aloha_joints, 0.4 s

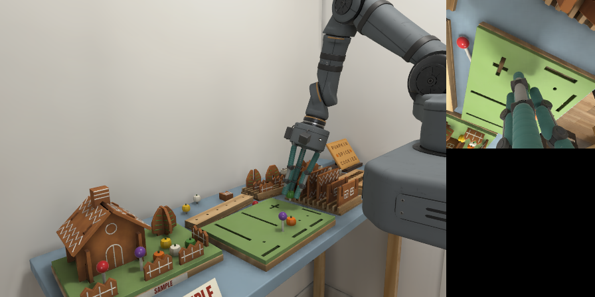R joints 65 -49 42 122 52 27 -55, 476 -140 80, 15 31 -94, -38 -86 -34, 25. Torso joints 855. Base. Camera -9 572 381, 72 -66 -19, -68 -73 -4
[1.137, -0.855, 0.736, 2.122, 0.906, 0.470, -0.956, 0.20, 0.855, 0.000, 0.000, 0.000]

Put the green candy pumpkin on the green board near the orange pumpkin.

[1.320, -1.055, 0.777, 2.202, 1.047, 0.453, -1.249, 0.14, 0.855, 0.000, 0.000, 0.000]
